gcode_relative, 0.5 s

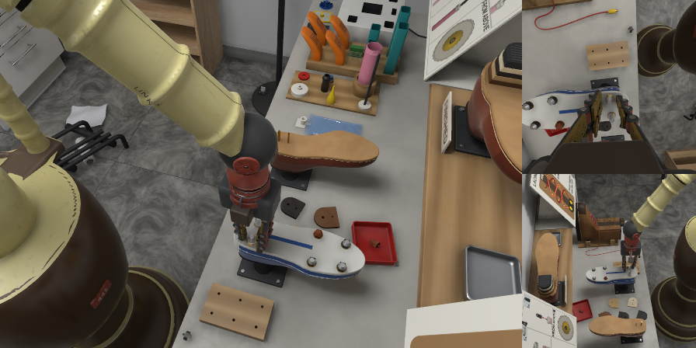R 486 188 191, 0 0 -100, -100 -3 0, 30. Camera 634 -109 854, -23 54 -81, 92 39 -1

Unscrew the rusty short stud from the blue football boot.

G91 G1 X62.8 Y33.8 Z60.9 A0.1 B-0.4 C-15.1 S29.5
